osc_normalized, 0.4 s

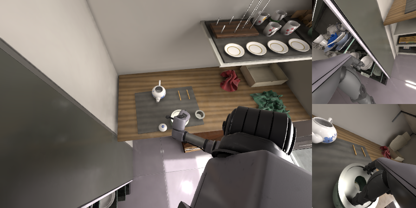R 202 -426 97, 0 0 -100, -6 -100 0, 82, tips 18 7 127, 26 105 125, 5 103 125, -11 40 66, -27 38 60. L 130 281 111, -9 0 -100, -100 0 9, 96, tips 15 12 123, 26 -105 124, 5 -106 125, -16 -106 122, -40 -102 103. Base. Head -60 63. Camera 192 -54 988, 23 -39 -89, -86 -51 0

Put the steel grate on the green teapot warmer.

[-0.004, 0.015, -0.025, 0.000, 0.000, 0.000, -1.00, 0.000, 0.000, 0.000, 0.000, 0.000, 0.000, 0.000, 0.000, 0.000, 0.000, 0.000, 0.000, 0.000, 0.000, 0.000, 0.000, 0.000, 0.000, 0.000, 0.000, 0.000, -1.00, 0.000, 0.000, 0.000, 0.000, 0.000, 0.000, 0.000, 0.000, 0.000, 0.000, 0.000, 0.000, 0.000, 0.000, 0.000, 0.000, 0.000, 0.000, 0.000, 0.000]
